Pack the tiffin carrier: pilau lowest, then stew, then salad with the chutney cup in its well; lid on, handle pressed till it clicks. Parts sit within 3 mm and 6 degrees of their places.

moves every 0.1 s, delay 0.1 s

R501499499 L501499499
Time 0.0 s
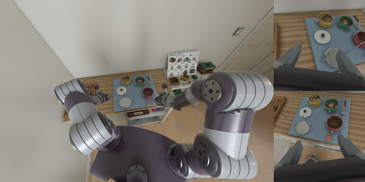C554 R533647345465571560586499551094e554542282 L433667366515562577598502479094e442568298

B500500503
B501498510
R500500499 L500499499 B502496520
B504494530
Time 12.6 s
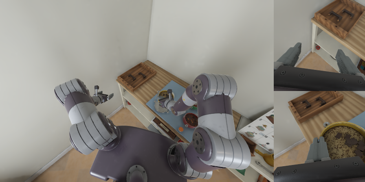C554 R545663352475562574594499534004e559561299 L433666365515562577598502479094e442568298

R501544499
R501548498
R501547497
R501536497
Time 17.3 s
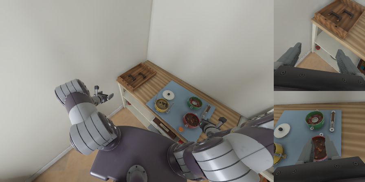C554 R627667308543562566584500446032e590564264 L433666365515562577598502479094e442568298

R519548492500515500500
R509543495499512499500
R503532497499509499500
R500517498
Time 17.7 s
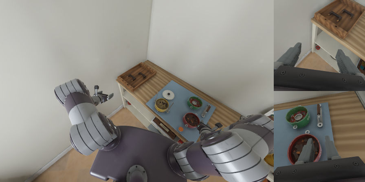C554 R632685306553562558574500432032e596580270 L433666365515562577598502479094e442568297

hold
hold
hold
hold
hold
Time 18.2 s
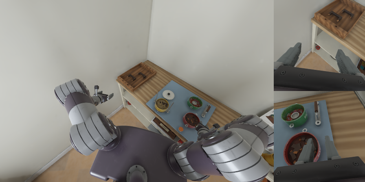C554 R632686305554562557573499431032e596582270 L433666366515562577598502479094e442568298

R499500500
hold
hold
hold
R499500502498499502500
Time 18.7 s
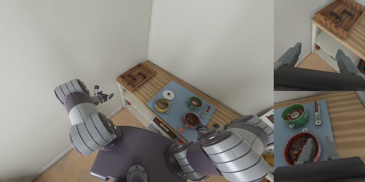C554 R632686305554562557573499431032e596582270 L433666366515562577598502479094e442568298

R499502504495497505500
R500506506494496506500
R502511508494496505500
R503516508496498503500
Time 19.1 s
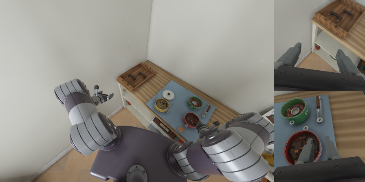C554 R632689308547570554576500435032e597581272 L433666366515562577598502479094e442568298

R504518507
R504518504
R502514502
R500508500
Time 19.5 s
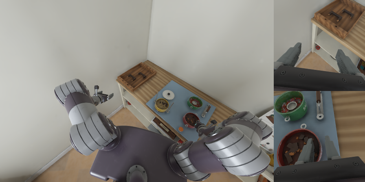C554 R633697311546571554576500435032e599587275 L433666365515562577598502479094e442568298

hold
hold
R500498500500500500468
R500499500
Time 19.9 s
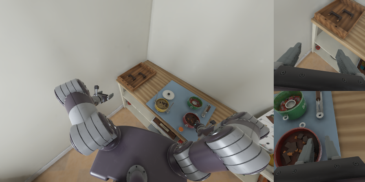C554 R633698311546571554576499435017e599588275 L433666366515562577598502479094e442568298

hold
Re490502492
Re490502492
hold
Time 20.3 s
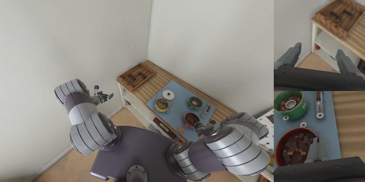C554 R634697311546571554576499436004e598588275 L433666366515562577598502479094e442568298

hold
hold
R498487500
R495474501500499501500
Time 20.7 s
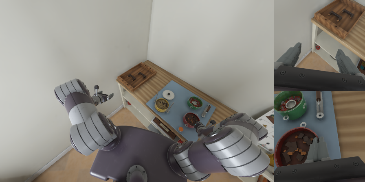C554 R633696310546571553576499435004e596586274 L433666365515562577598502479094e442568297

R489467505501493500500
R483466507502487500500
R477464509502483500500
R474461510501481500500
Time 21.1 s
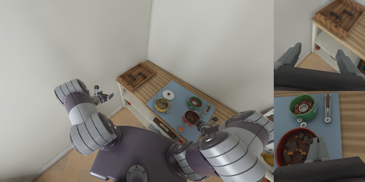C554 R626682313536571560586500449004e592574271 L433666366515562577598502479094e442568298

R471459511501480500500
R471459511501481500500
R471459511502481500500
R471459510502480500500
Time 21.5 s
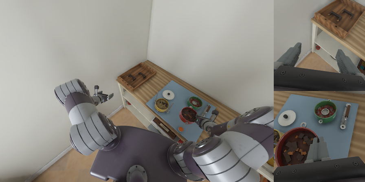C554 R614665318518571568597499475004e584559267 L433666366515562577598502479094e442568298

R471459510501480500500
R471460510501480501500
R471462511501480501500
R472466511501481501500
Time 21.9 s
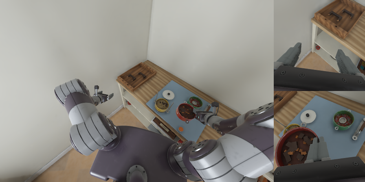C554 R601649322498571570600499505004e576546264 L433666366515562577598502479094e442568298

R473472512501481501500e493484501 Le500500499
R473477513501480501500
R472481518501480501500
R470485523501481501500
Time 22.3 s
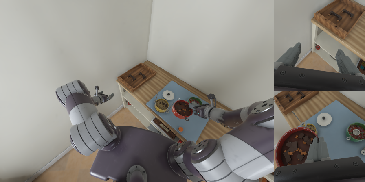C554 R590641328478571567595499532004e573542266 L433668366515562577598502479094e442570298

R468491528501481501500
R468498530500480501500
R470504532500480501500
R470508534501481501500
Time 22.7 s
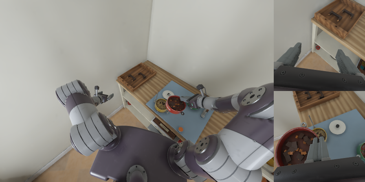C554 R576640341460572557582499558004e574544275 L433667365515562577598502479094e442570297

R471510534501481501500
R473511531500481501500
R478508525500485501500
R484505518501489501500
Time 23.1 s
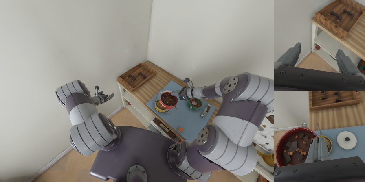C554 R565646355447571545564499577004e575551289 L433668365515562577598502479094e442570297

R491501508
hold
R500497499
hold
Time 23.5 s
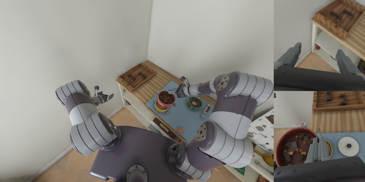C554 R563646357444571543560498580004e575553292 L433667365515562577598502479094e442570297

R501499501499499501500
R504500510498498501500
R508502520498498501500
R510507525498498501500
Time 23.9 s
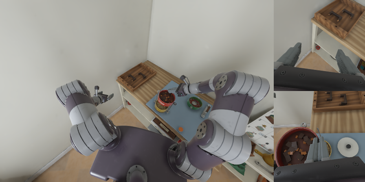C554 R564647362443571541558500581004e577556296 L433668365515562577598502479094e442570297

R510513524498498501500
R506519515
R502522505
R500518499
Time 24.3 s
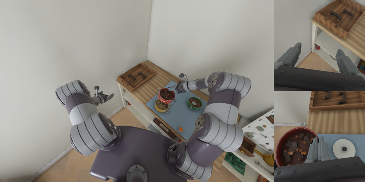C554 R567655369442571538556502583004e580564303 L433668365515562577598502479094e442570297

R500513497
R500511498
R501512498
R500519498
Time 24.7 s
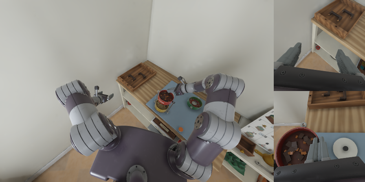C554 R567662369442572538557502582004e581568306 L433668365515562577598502479094e442570297

R500527499
R500535499
R501538499
R500532498
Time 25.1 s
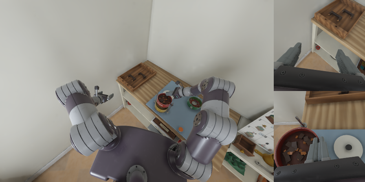C554 R567677369441572538556502583004e583579311 L433668365515562577598502479094e442570297

R500522499
R500514498
R500510498
R500505498
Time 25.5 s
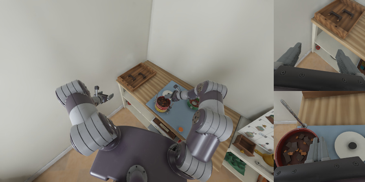C554 R567684369441571538556502583004e584586313 L433668365515562577598502479094e442570297

hold
hold
hold
R500502499499500499520
R500501499
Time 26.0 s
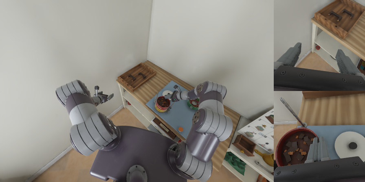C554 R567684370441571539556502583003e585586313 L433668366515562577598502479094e442570298

R499500499
hold
hold
hold
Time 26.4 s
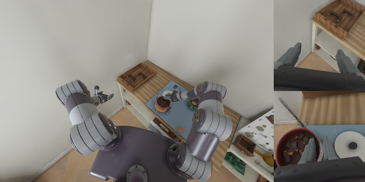C554 R567685369441572538556502583023e584586313 L433668365515562577598502479094e442570297

hold
hold
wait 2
R500498498
hold
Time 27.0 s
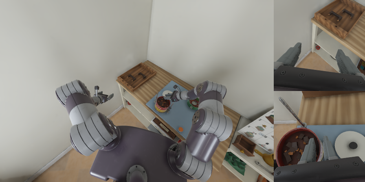C554 R567685369442572538556502583023e584585313 L433668365515562577598502479094e442570297

hold
hold
R503488498
R506476496500501500508
R512474495500505500500
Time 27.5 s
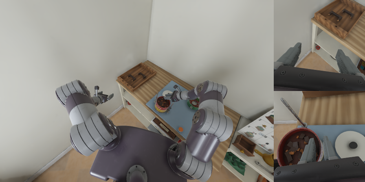C554 R568681369442572538557502582023e584581311 L433668365515562577598502479094e442570297

R518479495501510500500
R526484495502514501500
R533488495502517501500
R540494494501518500500
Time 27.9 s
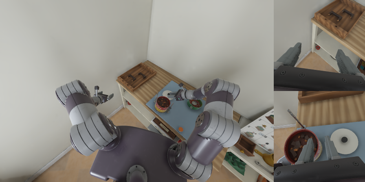C554 R577673367449570549569501572031e588574304 L433668365515562577598502479094e442570297

R543499492501517500500
R537501493502517500500
R528502496502518499500
R524503497501518499500
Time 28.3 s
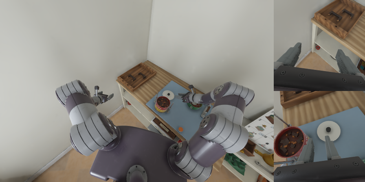C554 R593673365463569562586500551031e592574299 L433667365515562577598502479094e442570297

R525504496501519500500
R528505494502519500500
R531507493502518499500
R533507493502518499500
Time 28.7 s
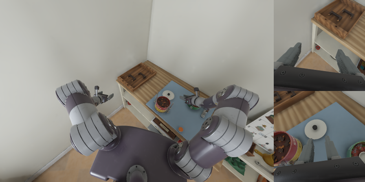C554 R605675363482568571597499526031e595576296 L433668365515562577598502479094e442570297

R533507493502518500500
R534507493502519500500
R534508493501519499500
R534508492501518499500
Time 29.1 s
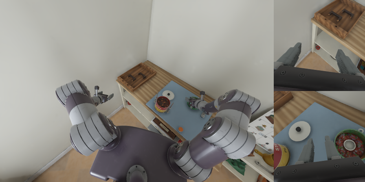C554 R620679360502566575600499499031e597580293 L433667365515562577598502479094e442570297

R533508492502518499500
R534508492502519499500
R534508491502519500500
R534507491502519500500
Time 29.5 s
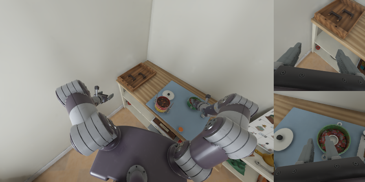C554 R635683357522564574596499472031e599585292 L433667365515562577598502479094e442570297

R534507491501519499500
R534507491501518499500
R532507491502517499500
R526506493501514499500
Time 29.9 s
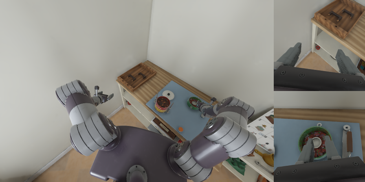C554 R649687353541563566585500448031e601590292 L433667365515562577598502479094e442570297

R518503495501511499500e499511500
R509501497e496508498 Le498499502
R502498499500502500500e496504498
hold
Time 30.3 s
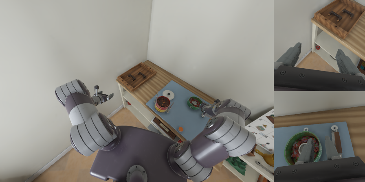C554 R656687351549562562578501437031e600593291 L433666365515562577598502479094e442568298

R499499500
R500500501
R501507503499501500500
R502513505497503501500
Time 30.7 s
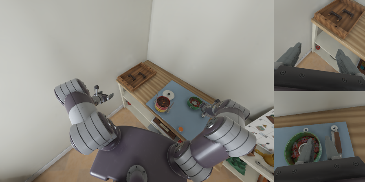C554 R656688352549562561578501437031e600594292 L433666365515562577598502479094e442568298

R501516504497503502500
R501514503498502501500
R501513502
R501511501500501500500
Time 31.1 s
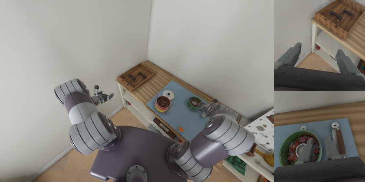C554 R657695354550565557576500434031e596605290 L433666365515562577598502479094e442568298

R500506500e493515495 Le500500501
Re496507496
hold
R500498499500500500468
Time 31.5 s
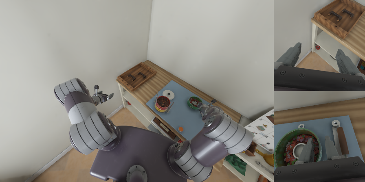C554 R657697354550565557575500434031e594608289 L433666365515562577598502479094e442568298

hold
hold
hold
hold
